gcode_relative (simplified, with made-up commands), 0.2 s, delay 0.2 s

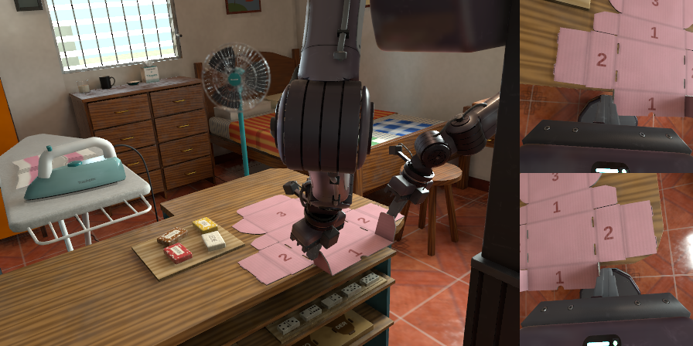R 263 -107 55, 40 16 -90, 3 -99 -16, 0. L 254 160 55, 41 -13 -90, 3 -99 15, 0. Base. Camera -380 659 553, 80 -48 -35, -54 -84 -9

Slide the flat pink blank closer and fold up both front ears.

T1 G91 G1 X-0.5 Y18.1 Z-7.2 A-0.7 B0.1 C0.0 S0.5
T2 G91 G1 X0.7 Y-18.0 Z-6.8 A1.0 B-0.1 C0.1 S0.3
